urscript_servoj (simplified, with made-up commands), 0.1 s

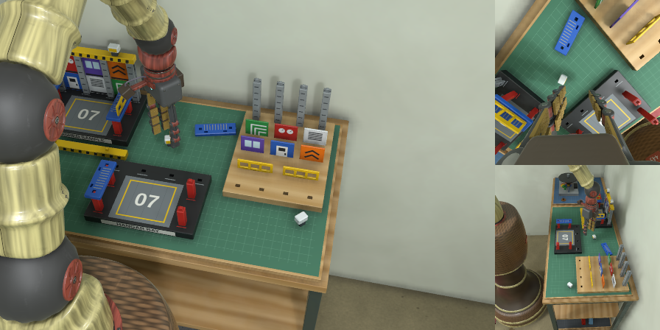R joints 1 21 36 89 1 34 43, 608 -10 109, -1 1 -100, -71 -71 0, 50. Torso joints 289. Base. Camera -283 -338 1094, 64 10 -76, 16 -99 1
servoj([0.0237, 0.3746, 0.6229, 1.5476, 0.0179, 0.5863, 0.7448])
rq_move(158)
set_torso([0.289])
set_base([0.000, 0.000, 0.0000])

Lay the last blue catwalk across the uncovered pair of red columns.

servoj([0.0662, 0.4636, 0.5956, 1.4521, 0.0127, 0.6120, 0.8819])
